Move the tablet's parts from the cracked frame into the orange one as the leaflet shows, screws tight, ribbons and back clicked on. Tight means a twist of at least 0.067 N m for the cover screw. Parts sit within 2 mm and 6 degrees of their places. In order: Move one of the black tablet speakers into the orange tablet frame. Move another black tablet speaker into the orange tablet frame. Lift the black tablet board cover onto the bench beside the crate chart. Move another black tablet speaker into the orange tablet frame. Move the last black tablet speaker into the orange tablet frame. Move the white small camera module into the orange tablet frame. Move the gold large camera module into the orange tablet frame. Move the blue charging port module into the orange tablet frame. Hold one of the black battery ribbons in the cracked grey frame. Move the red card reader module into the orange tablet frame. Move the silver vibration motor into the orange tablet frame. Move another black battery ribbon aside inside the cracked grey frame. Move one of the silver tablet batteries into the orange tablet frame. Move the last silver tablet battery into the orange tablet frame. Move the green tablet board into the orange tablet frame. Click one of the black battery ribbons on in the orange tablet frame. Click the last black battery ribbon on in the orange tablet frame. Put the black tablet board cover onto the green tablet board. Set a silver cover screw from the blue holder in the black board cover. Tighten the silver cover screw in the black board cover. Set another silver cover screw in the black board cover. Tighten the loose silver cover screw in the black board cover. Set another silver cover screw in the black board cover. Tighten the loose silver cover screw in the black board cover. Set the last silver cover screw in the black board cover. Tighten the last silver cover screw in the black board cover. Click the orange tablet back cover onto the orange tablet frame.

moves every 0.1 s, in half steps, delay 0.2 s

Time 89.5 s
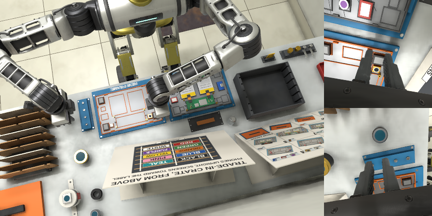C573 R407728314500600500476500597016e352687359 L492738324500600500524500403020e558667357

L597500543e584496563
L600500542
L601498543
L601498544
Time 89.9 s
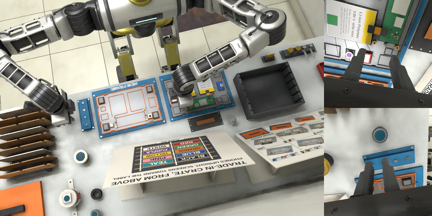C573 R407729314500600500476500597016e352687359 L513738333500600499524499403044e576667370

L594498544e566514588
L586500542
L573502537
L563504530
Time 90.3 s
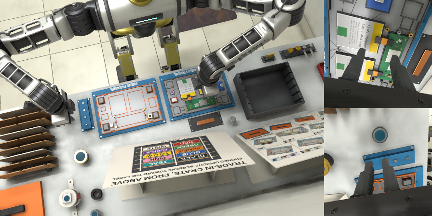C573 R407728314500600500476500597016e352687359 L534738343500600499524499403044e591670389

L551516523
L540528518
L524530511
L507524503500500500500
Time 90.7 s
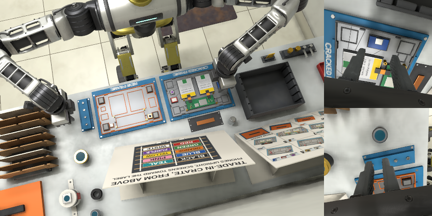C573 R407728314500600500476500597016e352687359 L546740349500600500524500403044e597676401

L500516500
L500510500
hold
hold
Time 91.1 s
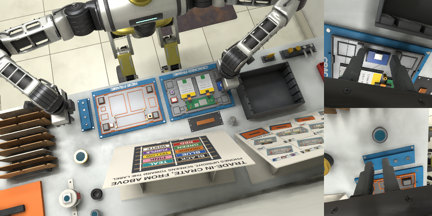C573 R407728314500600500476500597016e352687359 L548745350500600500524500403044e597678401

hold
L498500499500500500488
hold
hold
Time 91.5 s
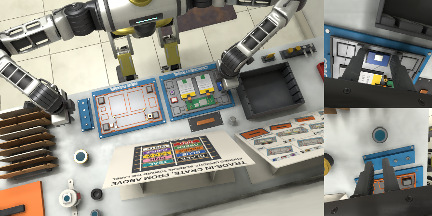C573 R407728314500600500476500597016e352687359 L548745350501600500524500403040e597678401

hold
L500502500
hold
L500502500500500500496
hold
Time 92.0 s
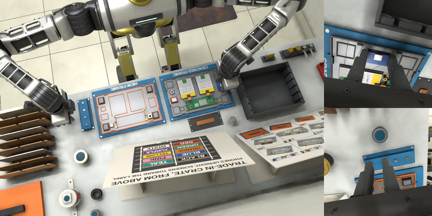C573 R407728314500600500476500597016e352687359 L548745350500600500524500403035e597678401

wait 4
L500496500
L498490499e498490499
L495478498
L486470496
L471470492
L456476487
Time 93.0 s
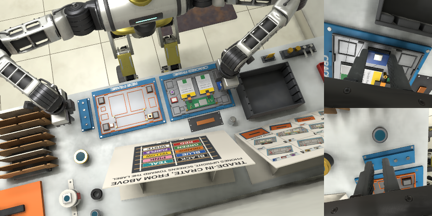C573 R407728314500600500476500597016e352687359 L547742349500600500524500403035e597676400

L443486481
L435496480e466472439
L421502480
L411504478
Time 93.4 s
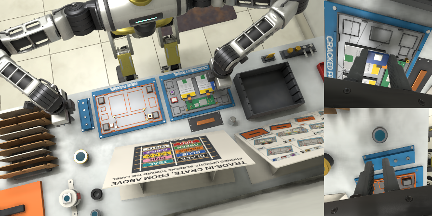C573 R407728314500600500476500597016e352687359 L537737346501600500524500403035e591670389

L403502477
L400498473e427478422
L399498475
L403498477
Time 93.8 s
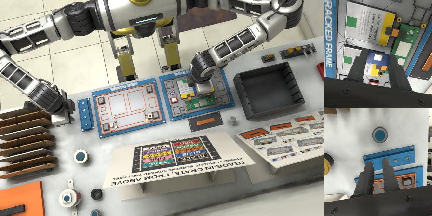C573 R407728314500600500476500597016e352687359 L518738341501600500524500403035e577666372

L407500478
L412502481
L422502483
L432500485e440496473
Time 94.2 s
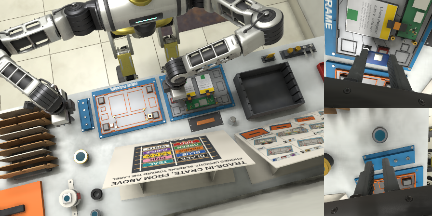C573 R407728314500600500476500597016e352687359 L497738336501600500524500403035e560664359

L443508486
L453516488
L473520492
L488518497
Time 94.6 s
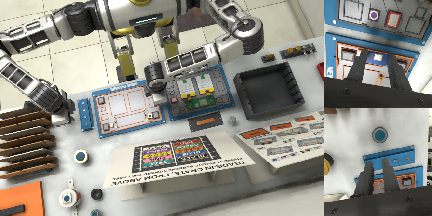C573 R407728314500600500476500597016e352687359 L483739333501600500524500403035e548665353

L498512499
L502508501
L502504501
hold
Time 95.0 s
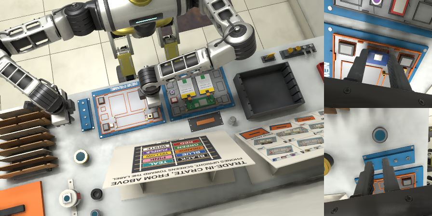C573 R407728314500600500476500597016e352687359 L480742333501600500524500403035e547667352

hold
L499502502
L497504501
L497504501
L499504502
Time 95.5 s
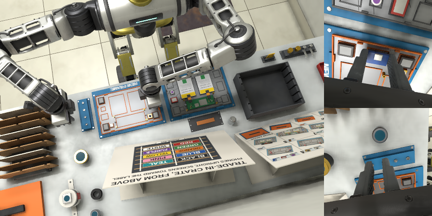C573 R407728314500600500476500597016e352687359 L480743333501600500524500403035e547667352

L500504500
L500504500
hold
L500502500
